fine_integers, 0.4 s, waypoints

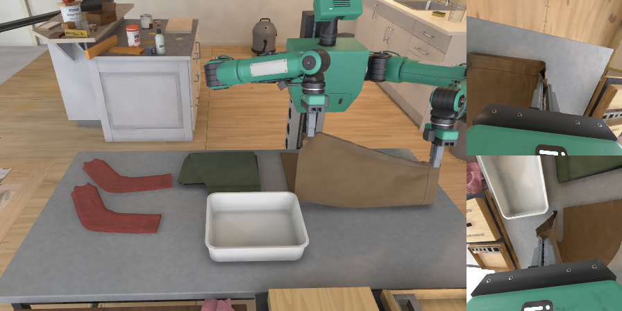R 666 -213 280, 25 0 -97, -97 5 -25, 2. L 680 210 162, 25 0 -97, 97 -4 25, 8. Base. Camera 1592 -509 815, -83 6 -55, 6 100 1
66599,-21314,28047,-20350,21296,-2653,249,68003,21048,16244,21350,20418,2668,777,0,0,0

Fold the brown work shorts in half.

69711,-21490,28029,-20466,21163,-2635,277,70638,20896,16227,21216,20589,2669,546,-2604,950,-123
